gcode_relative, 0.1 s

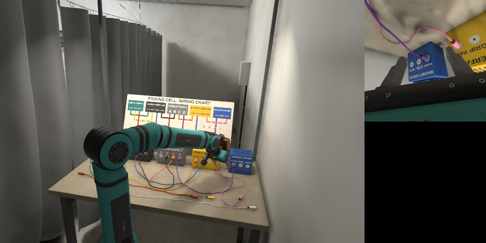R 520 -429 108, 45 -43 -78, 66 75 -4, 78. Base. Camera -642 -194 721, 95 -1 -31, 0 -100 3

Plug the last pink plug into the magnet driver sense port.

G91 G1 X-9.7 Y-3.0 Z0.4 A0.2 B0.4 C-4.2 S78.0
